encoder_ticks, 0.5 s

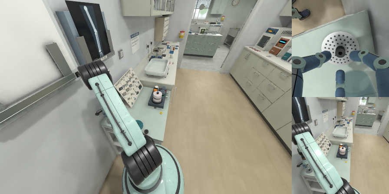R joints 53 46 97 7 34 6, 307 -425 60, 0 1 -100, 42 -91 -1, 38, tips 0 -27 147, 24 14 146, -23 13 146. Torso joints 314. Base. Head -89 41. Camera -30 126 774, 1 -75 -66, -100 -2 0
2652,2576,3151,2127,2440,2118,38,0,-27,147,24,14,146,-23,13,146,314,0,0,2048,1034,2514

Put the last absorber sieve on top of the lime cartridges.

2651,2619,3141,2135,2406,2110,30,0,-23,146,20,12,146,-20,11,146,314,0,0,2048,1035,2515
